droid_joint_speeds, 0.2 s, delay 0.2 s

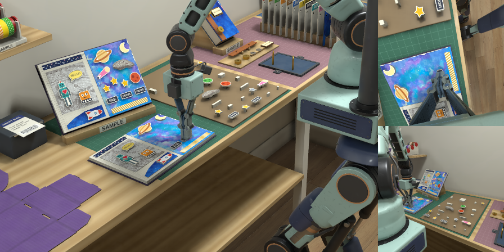R joints -48 37 -11 112 13 32 116, 380 286 35, 0 0 -100, -100 -4 0, 0. Torso joints 355. Base. Camera -633 1444 917, 57 -66 -49, -77 -63 -4

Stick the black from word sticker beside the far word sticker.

[-0.06, -0.15, -0.07, 0.00, -0.05, 0.18, 0.05, 0.84, 0.000, 0.000, 0.000, 0.00]
